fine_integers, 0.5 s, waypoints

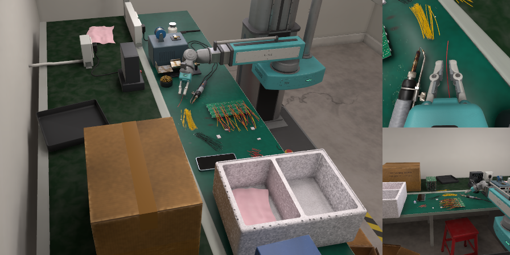R 181 -613 782, 76 -38 -52, -45 -89 0, 10. Camera 1736 -1051 1861, -74 24 -62, 28 96 3
18118,-61260,78177,24880,-5915,14016,1001

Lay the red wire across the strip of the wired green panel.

18094,-61267,76680,24888,-5920,14011,1000
